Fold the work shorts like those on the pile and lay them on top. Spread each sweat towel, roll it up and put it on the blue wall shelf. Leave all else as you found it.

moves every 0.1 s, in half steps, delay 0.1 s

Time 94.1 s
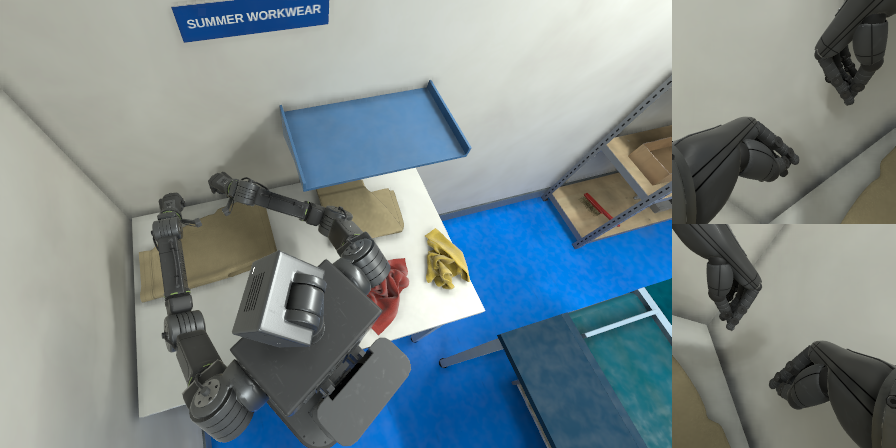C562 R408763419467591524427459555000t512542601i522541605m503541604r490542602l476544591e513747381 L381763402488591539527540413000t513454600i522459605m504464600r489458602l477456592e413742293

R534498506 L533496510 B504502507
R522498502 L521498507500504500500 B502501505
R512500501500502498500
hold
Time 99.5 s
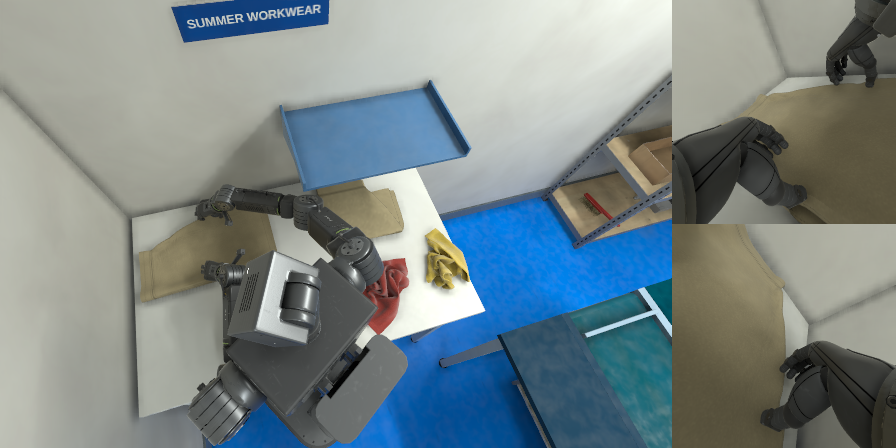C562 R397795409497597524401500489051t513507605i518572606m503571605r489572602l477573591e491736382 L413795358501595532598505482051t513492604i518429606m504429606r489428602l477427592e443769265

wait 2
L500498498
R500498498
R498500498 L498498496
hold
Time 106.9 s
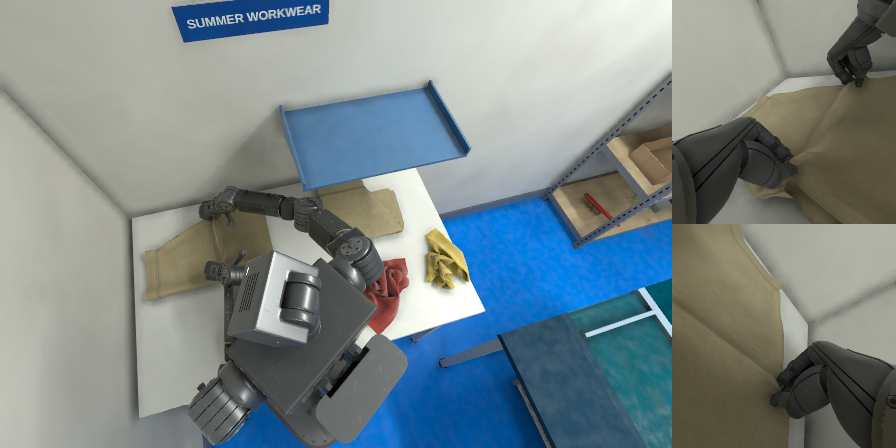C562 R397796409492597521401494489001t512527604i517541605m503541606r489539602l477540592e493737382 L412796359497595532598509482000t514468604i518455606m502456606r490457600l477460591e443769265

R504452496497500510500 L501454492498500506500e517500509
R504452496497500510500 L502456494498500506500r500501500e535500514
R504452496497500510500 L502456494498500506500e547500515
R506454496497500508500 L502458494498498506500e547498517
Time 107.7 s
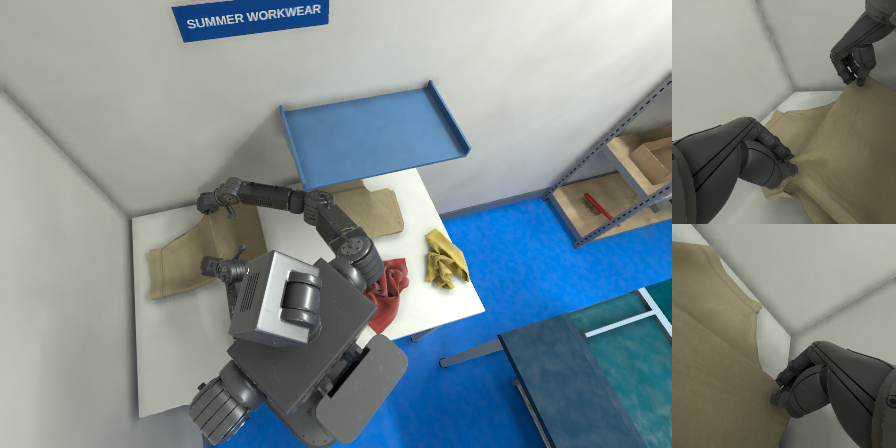C562 R398783408483597517402485489001t512527604i517542605m503541607r489539602l477540592e500736386 L412783358491595530597515482000t515468604i518455606m504456606r490458600l477460591e453769269

Lr500502499
hold
hold
R500492498498500504500 L500494496500502506500
R500484498497500510500 L498486494501506510500e477502490
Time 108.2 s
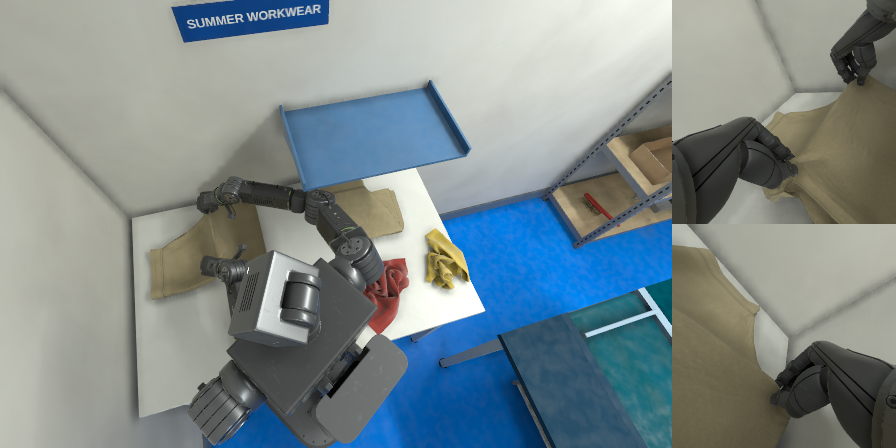C562 R398782408482597517402484489001t512528604i517542605m503541607r489539602l477540592e500736386 L412783358490595530597516482000t515468604i518455606m504456606r490459600l477460591e453769268

R500474496495500518500 L495478492503512518500e460504479
R500464496496502526500 L493470490504516524500
R502458494494502530500 L491464489504518528500e472506472
R504454494492502533500 L489458489504518530500e480504471
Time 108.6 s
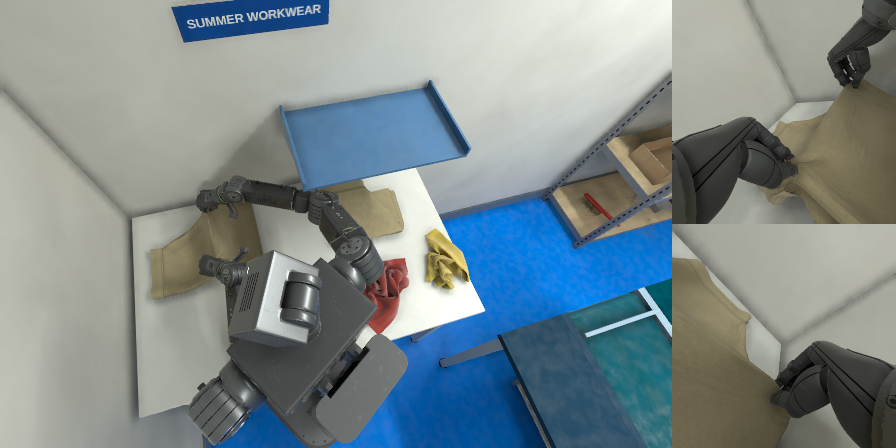C562 R397778407470594515405472490001t511528604i517542605m503542607r489539602l477540592e504737387 L410779357481592533593528475000t515468604i518455606m504456606r490460600l477460591e447770264

R504450494492500533500 L489454487504516532500e478504472
R506448494492500533500 L487452487504514532500
R506444494492502533500i498475485 L485448485506512534500r500502500
R507444491492502533500e532502506 L483444483506508534500
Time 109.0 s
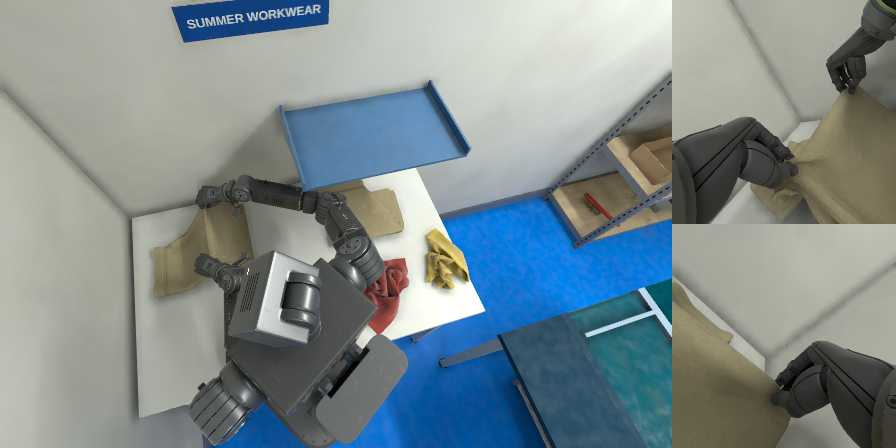C562 R397769407454588511411454492001t511528604i517542605m503542607r489539603l477540592e510739387 L408771355468587537584545468000t515467604i518455606m504456606r490460600l477460591e443770260

R509442489494502530500e532502504 L483442481506506532500
R511442487494500529500 L483440481506506532500t505458470r501502499
R511442485494500529500 L483440481506506530500r501502499
R509442487494500527500 L483442481506504528500
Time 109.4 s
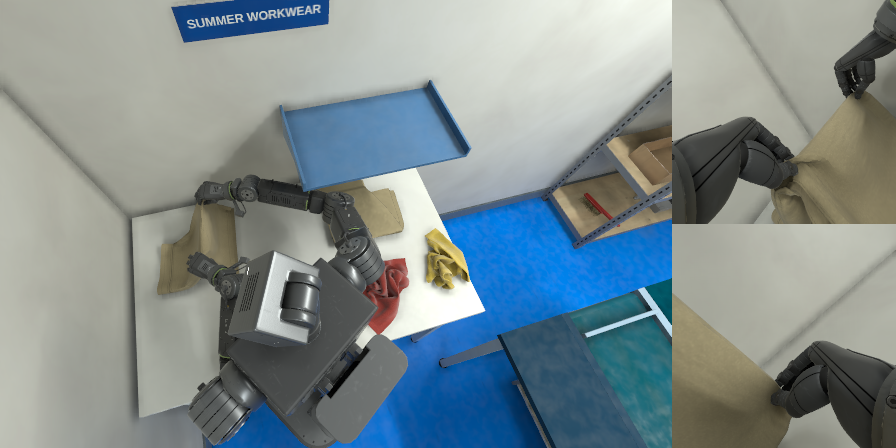C562 R398760405440579508420440495001t511528604i517543606m503542607r489539603l477540592e515739388 L404761353454578542573560467000t515467604i518454606m504456606r490461600l477460591e439770256

R509450487494500523500 L485450483504504524500
R507458489495500518500 L489460487503502518500
L493476490503502512500
hold
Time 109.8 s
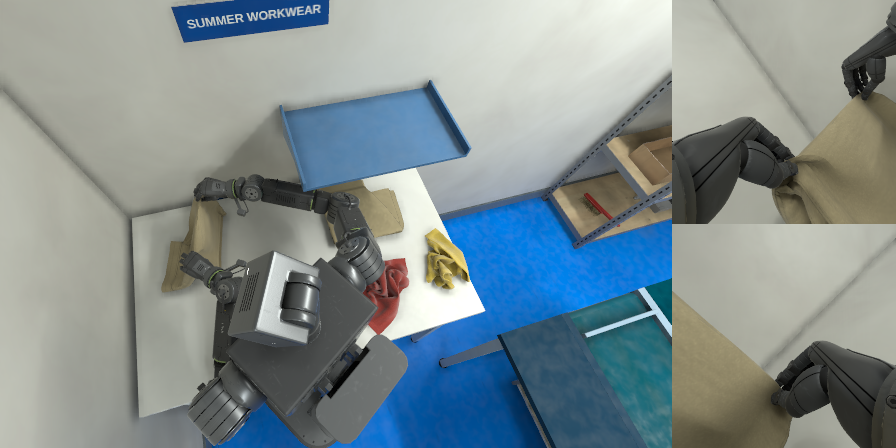C562 R399753404431573506427432496001t511529604i517543606m503542607r489539603l477540592e518740388 L402754351446572544565568467000t515467604i518454607m504456606r491462600l477460591e436770254

R502494496
hold
hold
hold
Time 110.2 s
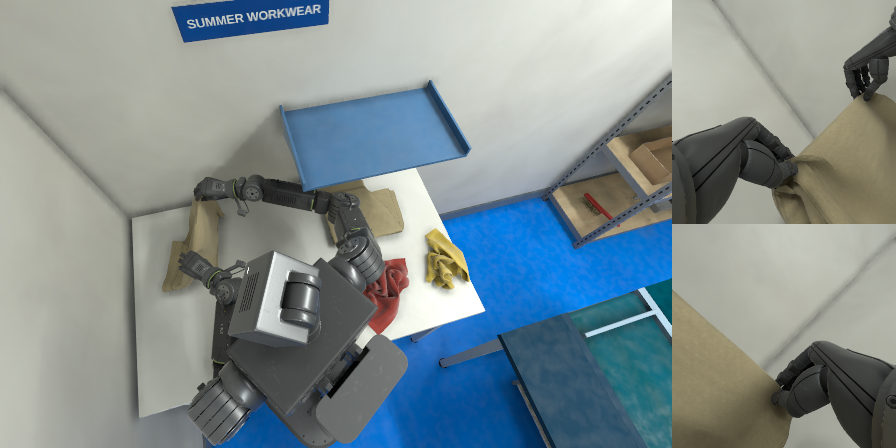C562 R399753403431572506428431497001t511529604i517543606m503542607r489539603l477540592e519740388 L402753351446571545564569467000t515467604i518454607m504456606r491462600l477460591e436770254

hold
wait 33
R504488496500502504500 L498486494500500504500
R506480494499504508500 L495474492500502506500
R509468489499506512500 L493462488503504510500
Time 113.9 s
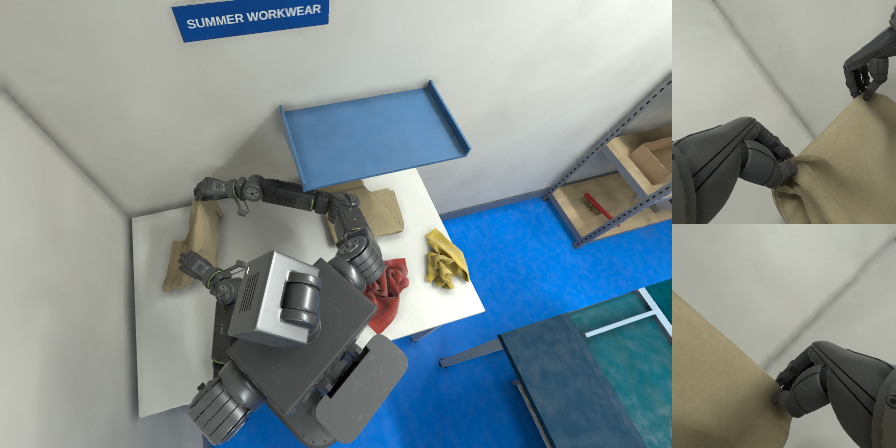C562 R399752403430571506428430497001t511529604i517543606m503542607r489539603l477540592e519740388 L401752351445571545563570467000t515467604i518454607m504456606r491462600l477460591e435769254

R513462487499506514500 L493458486505504514500e473494492
R517458483499508516500 L491456485505506518500
R519458483497508518500 L489456483507506518500
R521458480499510518500 L489458483507508518500
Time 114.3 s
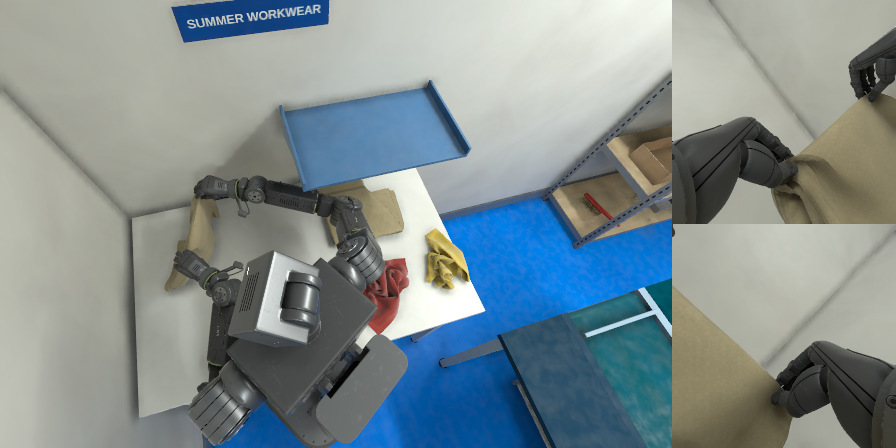C562 R401746402425566508434425500001t511529604i517543606m503542607r489539603l477540592e522745384 L400746349441565548557575467000t515467604i518454607m504456606r491462600l477460591e431768252

R521460480499512518500 L489460483507510518500
R523464480499512518500 L489464483507510516500
R525468480499512518500m502482489 L487468483507510516500
R526470478501514518500 L487470483509510515500
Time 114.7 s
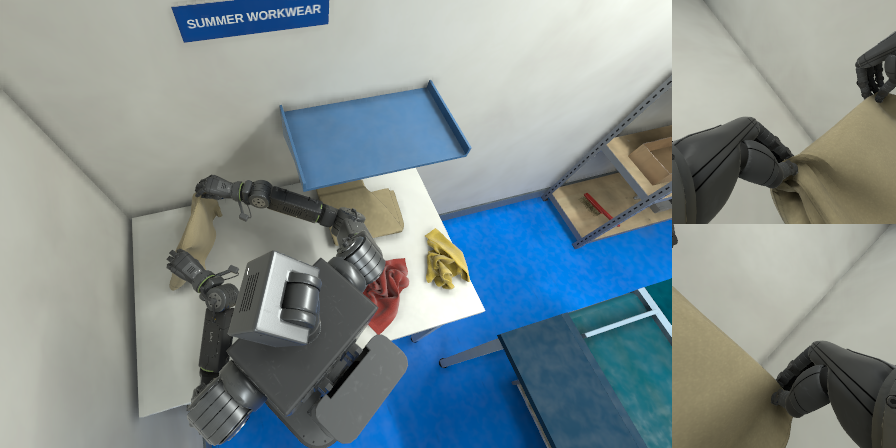C562 R404739399419558513442419505001t511529604i517543606m503543607r489539603l477540592e523753377 L397739347438558553548581467000t515467604i518454607m504455606r491462600l477460591e426767248

R526474476501514518500 L487474483509512515500
R528476474501516518500 L487476481509514515500
R530476472501516518500 L487476481509514515500
R532476470501516518500 L487478483509514513500i496531483
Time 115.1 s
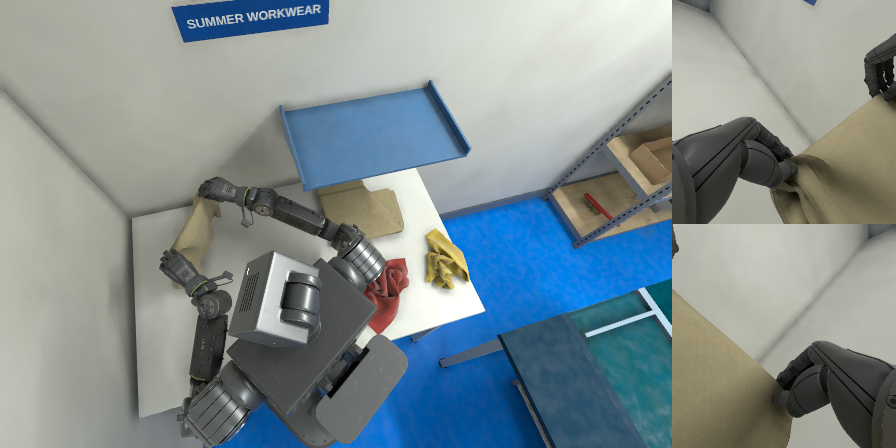C562 R408735395415550520451413508001t511529604i517543606m503543608r489539603l477540592e523761365 L395735345438550560538587468000t515467604i518454607m504455606r491462600l477460591e422765241

R534478467503518516500 L487478483511516513500
R536480465503518516500 L489480483511518513500
R537482463503520516500 L489482483511518513500m501516491e469476456
R539484461503520516500 L489484485511520511500e473476458
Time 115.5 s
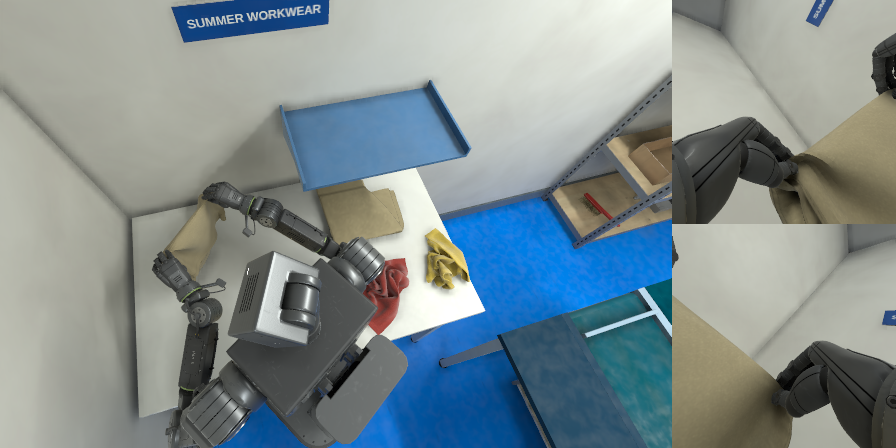C562 R414731390414541529460409512001t511529604i517543606m503543608r489540603l477540592e523768350 L393731343440541569529591470000t516466604i519454607m504456606r491462600l477460591e417762234

R541486459505522516500 L487486487511520511500e477478460
R541488457505522516500 L487486487513522511500t504458470
R541488455505522516500 L489488489513522509500
R537490461505520512500 L491492491511518507500
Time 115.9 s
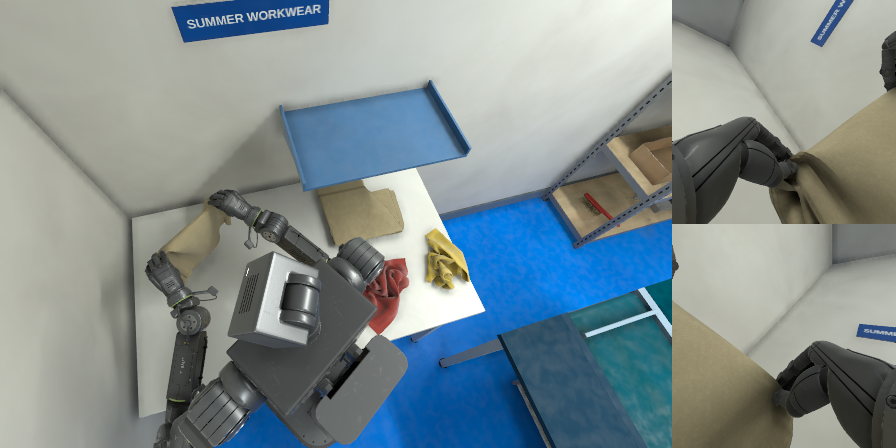C562 R420729384415533540470406514001t511529604i517543606m503543608r489540603l477540592e523772331 L391729341447533578519594474000t516466604i519454607m503456607r491462600l477460591e414758228

R530494468505516510500 L493494492508514505500
R519496481502510506500 L498496496504508504500m502516490
R511498491i498473484 L500498498i495531482
hold
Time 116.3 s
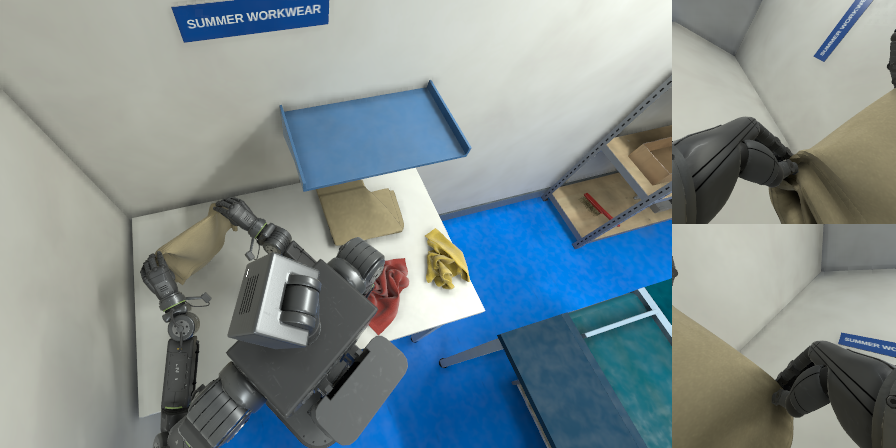C562 R424728379417528548476404514001t511529604i517543606m503543608r489540603l477540592e523772321 L390728340452528583515596476000t516466604i519454607m503456607r491462600l477460591e415758226

hold
hold
hold
hold
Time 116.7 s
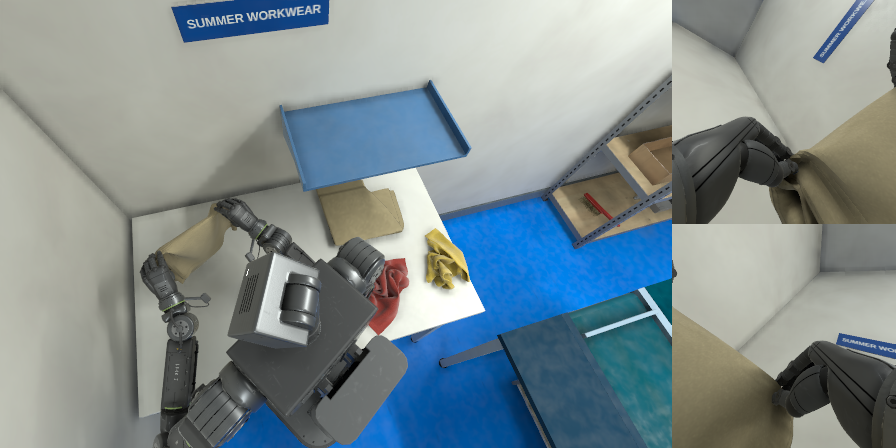C562 R425728379417528549476404514001t511529604i517543606m503543608r489540603l477540592e523772321 L390728340453528583514596476000t516466604i519454607m503456607r491462600l477460591e415758225

hold
hold
hold
hold
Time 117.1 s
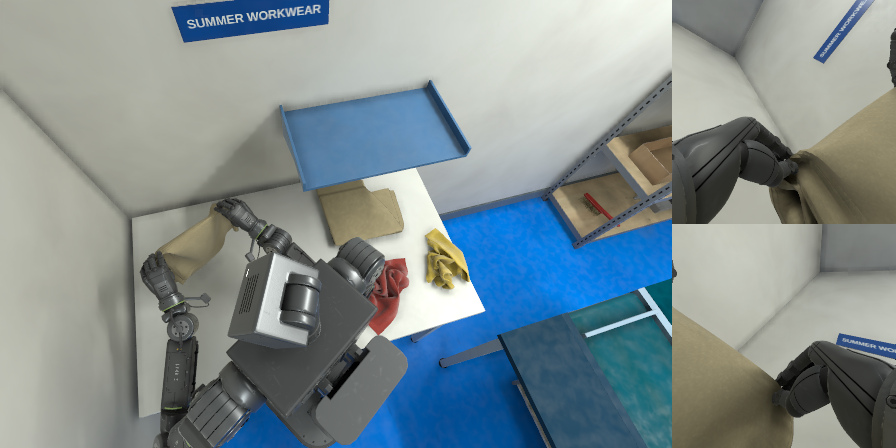C562 R425728379417528549476404514001t511529604i517543606m503543608r489540603l477540592e523772321 L390728340453528583514596476000t516466604i519454607m503456607r491462600l477460591e415758225

hold
hold
hold
hold
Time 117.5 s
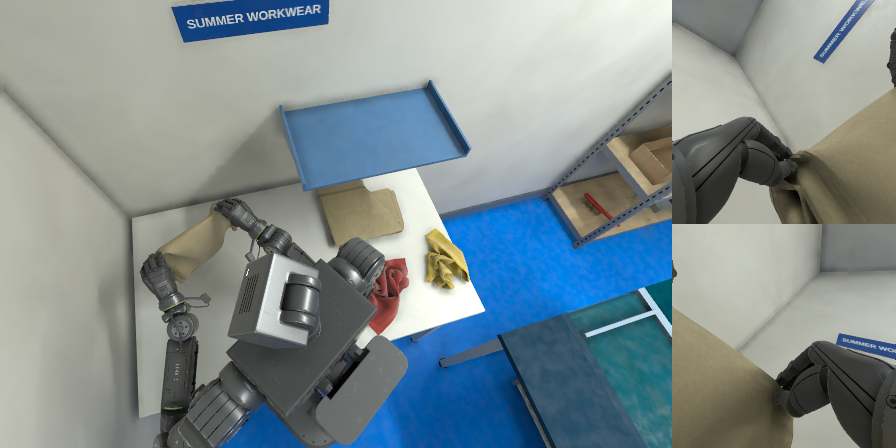C562 R425728379417528549476404514001t511529604i517543606m503543608r489540603l477540592e523772321 L390728340453528583514596476000t516466604i519454607m503456607r491462600l477460591e415758225

hold
hold
hold
hold
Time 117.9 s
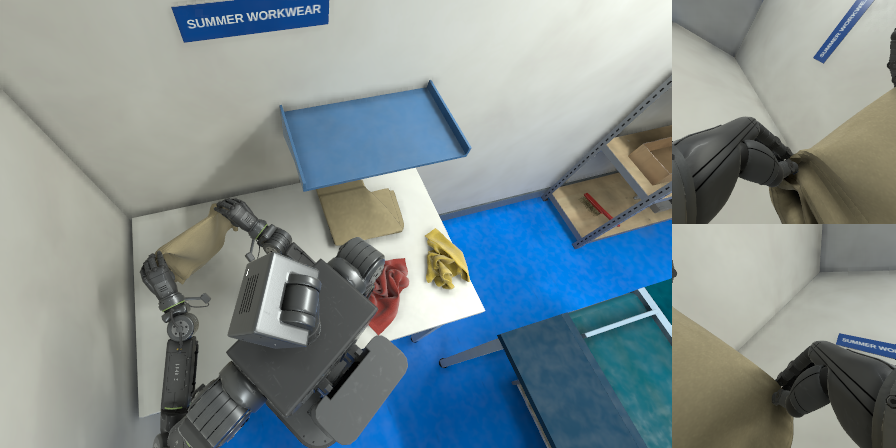C562 R425728379417528549476404514001t511529604i517543606m503543608r489540603l477540592e523772321 L390728340453528583514596476000t516466604i519454607m503456607r491462600l477460591e415758225

hold
hold
hold
hold
